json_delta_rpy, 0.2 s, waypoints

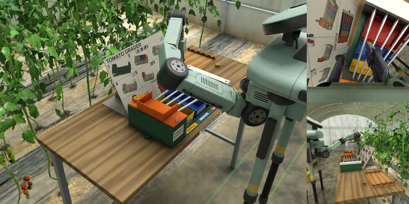R 670 -85 178, 0 1 -100, -95 -32 0, 44. Base. Camera -114 1033 957, 51 -62 -59, -77 -64 0

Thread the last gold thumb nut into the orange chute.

{"arm": {"position": {"x": -1.5, "y": -38.9, "z": -5.0}, "rotation": {"roll": -0.4, "pitch": -0.3, "yaw": 11.0}}, "base": {"forward": -0.2, "left": -0.2, "turn_left": 0.0}}
